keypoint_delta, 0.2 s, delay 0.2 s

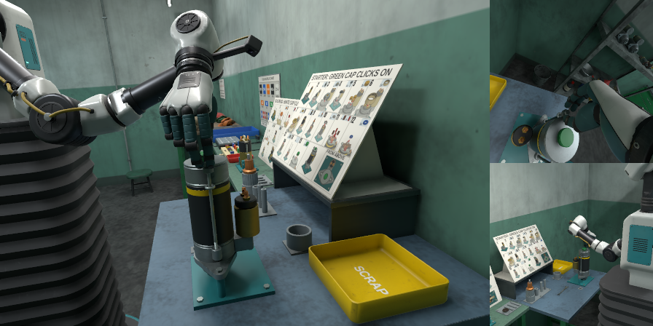R -69 109 466, 3 100 -1, -8 -1 -100, 13, tips 14 32 125, 24 59 126, 6 59 125, -10 40 66, -22 39 60. Base. Camera 361, -2 25 97, 100 7 0

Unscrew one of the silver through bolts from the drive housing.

R500503500499501486501501512t501511499i500491500m500492500r500499499l500500500 B500500500
